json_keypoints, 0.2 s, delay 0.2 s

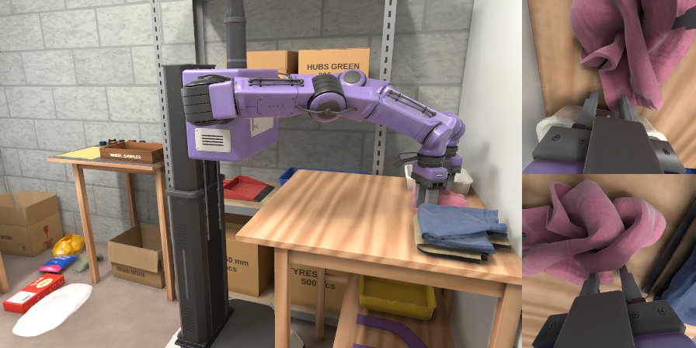R 604 39 16, 0 0 -100, 45 -89 0, 39. L 657 189 15, 0 0 -100, -100 0 0, 39. Base. Camera 496 -1016 393, -33 90 -28, 94 34 -1
{"right": {"points": [603.6, 38.8, 135.7, 590.7, 65.2, 15.7, 617.1, 12.9, 15.7]}, "left": {"points": [657.1, 188.7, 135.4, 627.4, 188.8, 15.4, 686.7, 189.1, 15.4]}, "base": [0.0, 0.0, 0.000]}

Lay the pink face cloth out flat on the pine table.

{"right": {"points": [606.4, 34.0, 131.0, 591.3, 64.4, 12.9, 614.9, 17.5, 9.6]}, "left": {"points": [662.5, 188.7, 131.7, 628.2, 188.9, 13.7, 681.5, 188.7, 10.3]}, "base": [0.2, 0.0, 0.000]}
